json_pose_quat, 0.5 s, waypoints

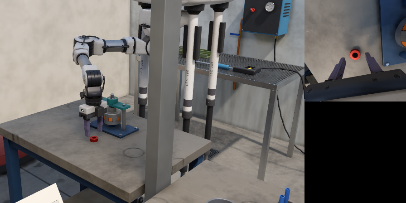R 770 123 43, -1 -1 -100, -100 0 1, 56. Base. Camera 1694 1130 651, -75 -58 -33, -62 78 4
{"arm": {"position": [0.770, 0.123, 0.043], "rotation": [0.005, 0.707, -0.707, 0.001], "gripper": 0.056}, "base": [0.000, 0.000, 0.000]}

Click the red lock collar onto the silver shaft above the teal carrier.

{"arm": {"position": [0.770, 0.123, 0.015], "rotation": [0.003, 0.707, -0.707, 0.002]}}
